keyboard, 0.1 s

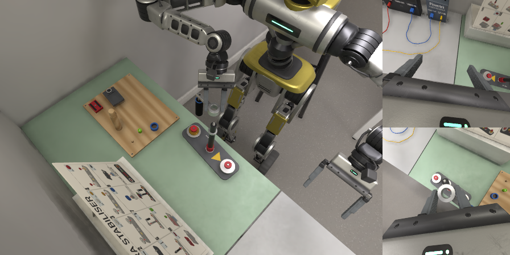R 79 758 497, -2 83 -56, -100 0 3, 41. L 376 758 201, -49 72 -49, -70 2 72, 110. Base. Camera 1004, 1 87 49, 100 -1 0

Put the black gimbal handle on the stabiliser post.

R> f1 x11
